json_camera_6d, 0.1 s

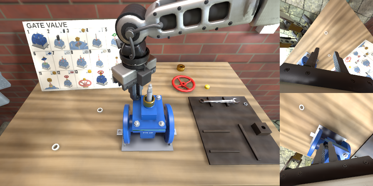R -12 4 420, 0 66 75, 74 -50 44, 12. L -284 -4 273, 0 66 75, -50 -65 57, 43. Base. Head 0 49. Camera 476, 0 -66 -75
{"right": {"position": [-0.012, 0.004, 0.420], "rotation": [-0.668, -0.555, 0.495, 0.744, -0.501, 0.442], "gripper": 0.012}, "left": {"position": [-0.284, -0.004, 0.273], "rotation": [-0.868, 0.373, -0.328, -0.497, -0.652, 0.572], "gripper": 0.043}, "base": [0.000, 0.000, 0.000], "head": [0.000, 0.849]}

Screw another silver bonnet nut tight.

{"right": {"position": [-0.010, 0.003, 0.421], "rotation": [-0.232, -0.732, 0.640, 0.973, -0.176, 0.151], "gripper": 0.007}, "left": {"position": [-0.284, -0.004, 0.273], "rotation": [-0.868, 0.373, -0.328, -0.497, -0.652, 0.572], "gripper": 0.043}, "base": [0.000, 0.000, 0.000], "head": [0.000, 0.849]}
